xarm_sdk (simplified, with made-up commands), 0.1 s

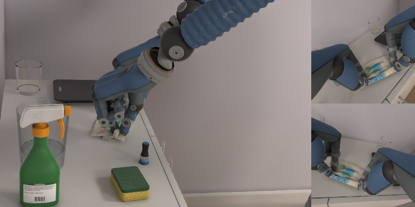R 768 -175 39, 6 24 -97, 93 -37 -3, 0, tips 27 60 199, 31 83 200, 11 72 101, -19 69 90. L 820 -45 36, -9 -15 -98, -93 37 3, 0, tips 28 -63 199, 31 -88 201, 11 -72 101, -18 -69 90. Camera 1049 1180 652, -23 -89 -40, -97 21 10
right.set_servo_cartesian([768.4, -175.0, 38.8, -178.0, -14.1, 67.6])
right.set_gripper_position(0)
right.move_thumb(27.3, 59.8, 199.1)
right.move_index(30.7, 83.1, 200.3)
right.move_middle(11.1, 72.2, 101.3)
right.move_ring(-19.2, 69.0, 90.0)
left.set_servo_cartesian([820.4, -44.5, 36.1, 178.4, -9.9, -111.6])
left.set_gripper_position(0)
left.move_thumb(27.6, -62.6, 198.9)
left.move_index(30.7, -88.1, 200.9)
left.move_middle(11.0, -72.2, 101.0)
left.move_ring(-18.4, -68.8, 90.0)

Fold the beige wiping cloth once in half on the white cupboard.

right.set_servo_cartesian([767.6, -175.2, 40.1, -178.0, -14.1, 67.6])
right.move_thumb(26.8, 51.3, 197.1)
right.move_index(28.6, 99.3, 199.8)
right.move_middle(11.1, 70.1, 112.5)
right.move_ring(-18.6, 65.4, 100.3)
left.set_servo_cartesian([820.5, -44.7, 38.3, 178.4, -9.9, -111.6])
left.set_gripper_position(2)
left.move_thumb(26.6, -51.1, 197.3)
left.move_index(28.5, -100.2, 200.9)
left.move_middle(11.0, -69.7, 114.2)
left.move_ring(-18.4, -66.2, 100.7)
